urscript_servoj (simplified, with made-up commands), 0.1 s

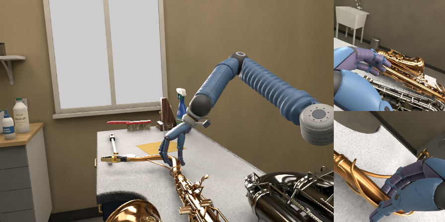R joints 57 135 -59 135 -109 52 -104, 341 -709 45, 5 0 -100, 63 -78 3, 31, tips 14 20 145, 22 65 143, 6 65 143, -10 73 138. L joints 83 35 -31 129 76 -77 97, 540 4 347, -10 -87 -49, -99 14 -4, 116, tips 15 27 139, 23 -111 142, 6 -111 142, -11 -111 137. Torso joints 233. Camera 1252 -171 415, -84 -52 -16, -52 85 -5
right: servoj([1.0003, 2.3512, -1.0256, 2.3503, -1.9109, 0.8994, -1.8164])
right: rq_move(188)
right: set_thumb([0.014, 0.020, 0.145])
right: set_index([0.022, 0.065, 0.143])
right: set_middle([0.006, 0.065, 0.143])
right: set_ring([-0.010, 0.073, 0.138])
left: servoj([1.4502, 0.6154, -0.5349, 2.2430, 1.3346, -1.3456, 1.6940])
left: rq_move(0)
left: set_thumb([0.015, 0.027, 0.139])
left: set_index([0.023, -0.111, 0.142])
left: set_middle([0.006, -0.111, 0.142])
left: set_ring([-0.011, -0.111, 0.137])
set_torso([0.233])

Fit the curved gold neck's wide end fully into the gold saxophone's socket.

right: servoj([0.9991, 2.3499, -1.0195, 2.3560, -1.9204, 0.9076, -1.8013])
right: rq_move(221)
right: set_thumb([0.015, 0.055, 0.142])
right: set_index([0.020, 0.040, 0.133])
right: set_middle([0.006, 0.050, 0.136])
right: set_ring([-0.010, 0.066, 0.136])
